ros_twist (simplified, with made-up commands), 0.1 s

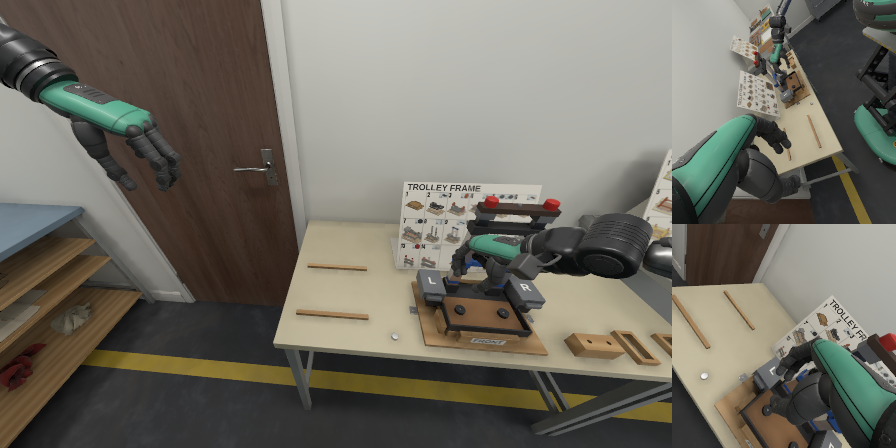R 433 -238 998, 2 5 -100, 91 41 4, 27, tips 15 26 124, 24 68 125, 6 68 125, -10 41 66, -21 39 59. L 408 335 1211, 0 0 -100, -17 99 0, 38, tips 15 -20 125, 24 -73 125, 7 -74 126, -10 -40 66, -21 -39 60. Base. Head 5 35. Camera 116 8 1376, 78 7 -62, 9 -100 -1

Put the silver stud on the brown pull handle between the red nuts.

right_twist: {linear: {x: -0.031, y: 0.131, z: -0.195}, angular: {x: -0.09, y: 0.01, z: 0.42}}
right_gripper: {position: 0.027}
right_thumb: {thumb_x: 0.000, thumb_y: 0.000, thumb_z: 0.000}
right_index: {index_x: 0.000, index_y: 0.000, index_z: 0.000}
right_middle: {middle_x: 0.000, middle_y: 0.000, middle_z: 0.000}
right_ring: {ring_x: 0.000, ring_y: 0.000, ring_z: 0.000}
right_little: {little_x: 0.000, little_y: 0.000, little_z: 0.000}
left_twist: {linear: {x: 0.000, y: 0.000, z: 0.000}, angular: {x: 0.00, y: 0.00, z: 0.00}}
left_gripper: {position: 0.038}
left_thumb: {thumb_x: 0.000, thumb_y: 0.000, thumb_z: 0.000}
left_index: {index_x: 0.000, index_y: 0.000, index_z: 0.000}
left_middle: {middle_x: 0.000, middle_y: 0.000, middle_z: 0.000}
left_ring: {ring_x: 0.000, ring_y: 0.000, ring_z: 0.000}
left_little: {little_x: 0.000, little_y: 0.000, little_z: 0.000}
cmd_vel: {linear: {x: 0.000, y: 0.000}, angular: {z: 0.00}}
head: {pan: 0.00, tilt: 0.00}
